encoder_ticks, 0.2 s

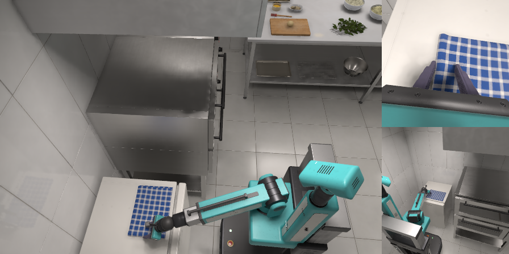R joints -18 80 53 -15 -48 26, 741 172 19, 58 -2 -82, -2 -100 1, 54. Torso joints 663. Camera 350 620 1744, 9 -58 -81, -99 -10 -5
1841,2963,53,1873,1504,2344,54,663

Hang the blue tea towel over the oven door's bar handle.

1844,2963,54,1884,1502,2338,44,663
